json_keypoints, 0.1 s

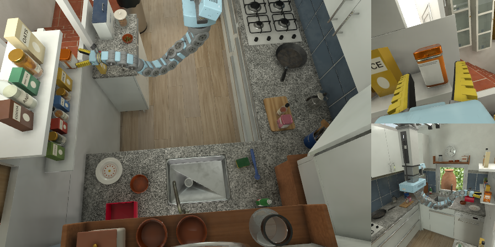R 272 -800 577, -8 -100 0, -100 8 0, 86. Base. Camera 1234 -140 1806, -35 0 -94, 7 100 -2
{"arm": {"points": [281.3, -680.3, 577.0, 324.4, -804.3, 576.7, 218.6, -795.6, 577.1]}, "base": [0.0, 0.0, 0.000]}

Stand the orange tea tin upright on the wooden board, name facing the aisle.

{"arm": {"points": [279.3, -708.5, 577.2, 322.9, -832.2, 577.2, 217.2, -824.1, 577.6]}, "base": [0.2, 0.0, 0.000]}
